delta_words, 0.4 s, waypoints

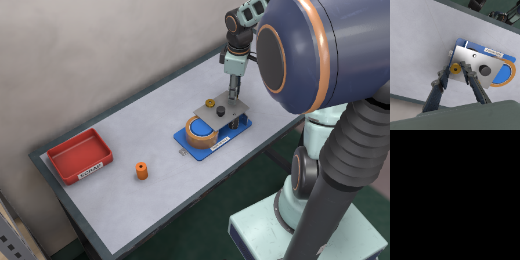R 122 904 898, 0 100 1, -28 1 -96, 37. Base. Camera 997, 0 77 64, 100 0 0

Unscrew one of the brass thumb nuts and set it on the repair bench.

R left 1 up 1 cw 55 tipleft 1 B500500500
